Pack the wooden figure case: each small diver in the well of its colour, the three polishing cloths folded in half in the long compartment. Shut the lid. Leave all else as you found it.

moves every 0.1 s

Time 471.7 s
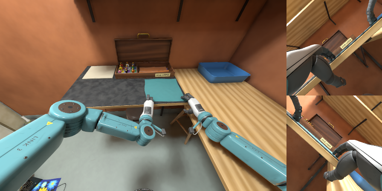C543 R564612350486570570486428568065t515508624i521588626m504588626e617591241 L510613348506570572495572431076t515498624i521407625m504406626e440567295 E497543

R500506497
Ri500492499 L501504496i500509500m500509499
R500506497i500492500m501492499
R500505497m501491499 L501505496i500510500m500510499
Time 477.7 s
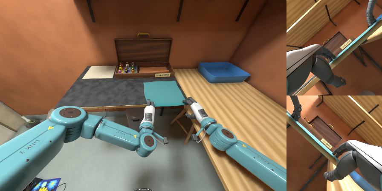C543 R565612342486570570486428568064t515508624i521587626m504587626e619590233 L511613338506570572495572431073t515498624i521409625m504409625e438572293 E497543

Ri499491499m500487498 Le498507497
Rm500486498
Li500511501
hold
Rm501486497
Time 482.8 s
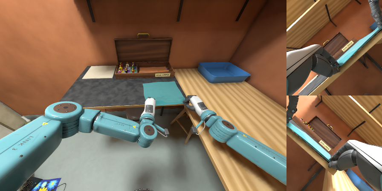C543 R563605346486571569486429569000t515540625i521551626m504554627e621586241 L511605343506571570494571429000t515461624i520449625m505449624e437568295 E497543

R500489499 L500488500
R500486501 L500487500
R500486502 L500486501
R500486502 L500486502
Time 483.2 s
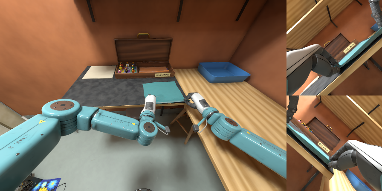C543 R563601347486571569486429569000t515540625i522551626m504553627e623583243 L511600343506571570494571429000t515461624i520449625m505450623e436566296 E497543

R500486503 L500487503e499490503
R499486504 L500487504e499489503
R499487505 L500487505
R499488505 L500488505
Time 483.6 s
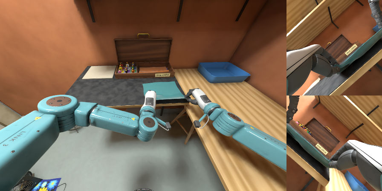C543 R563594348486571569486429569000t515542624i521550625m504551626e624580245 L511594345506571570494571429000t515461624i520449625m505450623e436562297 E497543

R499491504 L500490505
R499493503 L500493504
R500496502 L500496502
hold
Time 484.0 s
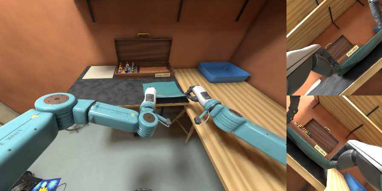C543 R563591350486571569486429569000t515542624i521550625m504551626e624579247 L512591346506571570494571429000t515461624i520449625m505450623e435561297 E497543

hold
L500500500
hold
hold
hold
R500500501 L500500501
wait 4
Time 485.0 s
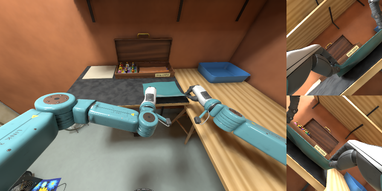C543 R563591350486571569486429569000t515542624i521550625m504551626e624579248 L512591347506571570494571429000t515461624i520449625m505450623e435561297 E497543

R500497502 L500497502
R500493504 L500493504
R500487507499500500500 L500487507499500500500
R499481509498500500500 L500482509e498486503
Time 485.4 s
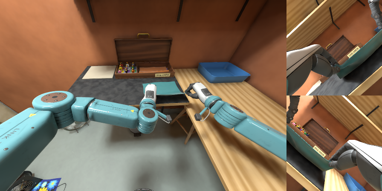C543 R563587352486571569486430570000t515542624i521550625m504551626e624577250 L512587349506571570494570429000t515461624i520449625m505450623e435559298 E497543

R499477510 L499478510499500500500
R500476511499500499500 L499475511499500500500
R499475512 L499474512498500500500
R499475512499500500500 L499474512
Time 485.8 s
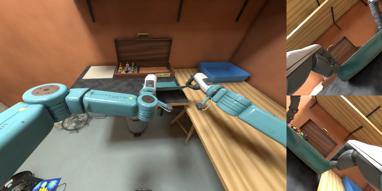C543 R562577357487572568485431571000t515542624i521550625m504551626e625573256 L511577353505573568494569427000t515461624i520449625m505450623e434553299 E497543

R499475512 L499475512e499483502
R499475511499500500500 L499475511499500500500
R498474511499500500500 L499475511
R498475512499500500500e497488517 L498475512
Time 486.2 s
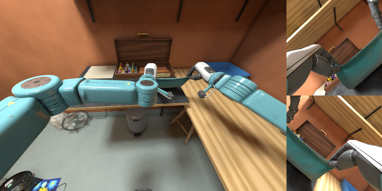C543 R562567361487574566486432572000t515542624i521550625m504551626e623569263 L511567358505574567494568427000t515461624i520449625m505450623e434546299 E497543

R498475512 L498475512
R499475512 L497475512499500500500
R497474511499500500500 L497475511e499483500
R497474510 L497474510
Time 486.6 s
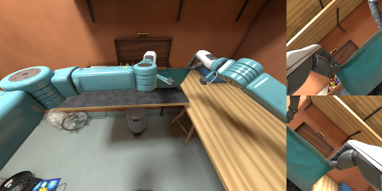C543 R561556366487574565485433573000t515542624i521550625m504551626e621565270 L510556363505574567494567426000t515461624i520449625m505450623e433540299 E497543

R497474507 L497474508
R497474505 L496474506
R495473504 L495473504
R494473504501500500500 L494473503e497484498
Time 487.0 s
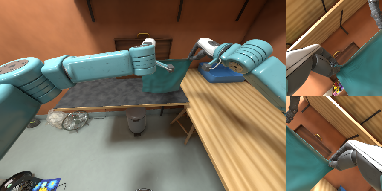C543 R560546368487574565486433573000t515542624i521550625m504551626e618561276 L508546365505574567494567426000t515461624i520449625m505450623e432535299 E497543

R493473503 L493473503501500500500e495482497
R493474502501500500500 L493474502e494485497
R492476501 L493476501
R493479502501500500500 L493478501501500500500
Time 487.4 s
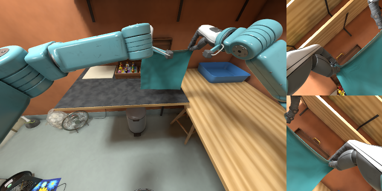C543 R556534369486574566485432572000t515542624i521550625m504551626e614557281 L505534366505574567494568427000t515461624i520449625m505450623e431529298 E497543

R495483501 L494484501
R496489500 L496489500
R498495500 L499495500
R500498500 L500498500
